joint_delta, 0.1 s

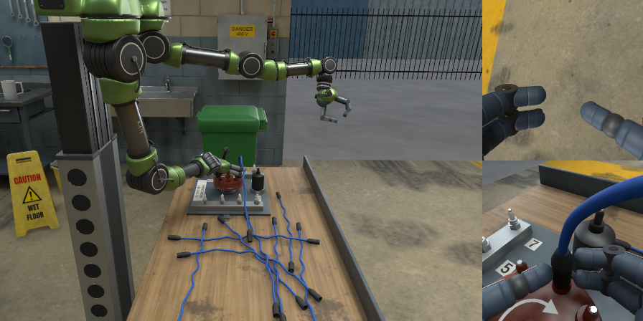R joints -61 6 78 -139 22 -123, 417 309 113, 77 49 -41, 57 -82 10, 17, tips 0 -17 126, 12 18 129, -12 17 130. L joints 13 73 21 21 -105 -22, 840 285 363, 54 -43 -73, -82 -8 -56, 29, tips 0 24 130, 12 -23 131, -12 -23 131. Torso joints 732. Base. Camera 410 -1196 750, 1 93 -36, 100 0 1

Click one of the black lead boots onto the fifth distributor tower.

R500500500503500497503t500499500i500501500m500503500 L500498504500498501501t500500500i500501499m500501499 B500500500
